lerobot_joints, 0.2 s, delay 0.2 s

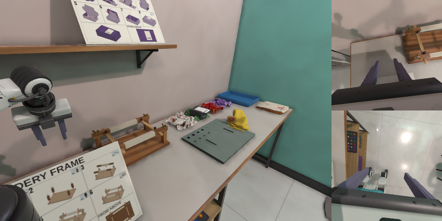R joints 135 32 -106 93 -52 97 -122, 415 -145 416, 0 0 -100, 0 -100 0, 128. L joints 91 133 -72 121 -109 99 71, 135 677 300, 2 48 -88, 100 -3 0, 50. Torso joints 391. Base. Head 49 24. Camera 130 69 614, 60 69 -41, 75 -66 0
{"right_j1.pos": 134.8, "right_j2.pos": 32.0, "right_j3.pos": -105.9, "right_j4.pos": 93.4, "right_j5.pos": -52.4, "right_j6.pos": 97.4, "right_j7.pos": -121.5, "right_grip.pos": 100, "left_j1.pos": 91.0, "left_j2.pos": 132.8, "left_j3.pos": -71.7, "left_j4.pos": 121.0, "left_j5.pos": -108.8, "left_j6.pos": 98.8, "left_j7.pos": 71.3, "left_grip.pos": 39, "t1.pos": 390.7, "forward.pos": 0.0, "left.pos": 0.0, "turn_left.pos": 0.0, "pan.pos": 48.7, "tilt.pos": 24.1}

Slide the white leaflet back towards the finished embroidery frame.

{"right_j1.pos": 134.6, "right_j2.pos": 31.9, "right_j3.pos": -106.0, "right_j4.pos": 93.0, "right_j5.pos": -52.4, "right_j6.pos": 97.5, "right_j7.pos": -121.8, "right_grip.pos": 100, "left_j1.pos": 90.9, "left_j2.pos": 132.5, "left_j3.pos": -71.7, "left_j4.pos": 120.9, "left_j5.pos": -108.9, "left_j6.pos": 98.9, "left_j7.pos": 71.6, "left_grip.pos": 39, "t1.pos": 390.7, "forward.pos": -80.0, "left.pos": 0.1, "turn_left.pos": -0.2, "pan.pos": 48.6, "tilt.pos": 24.1}
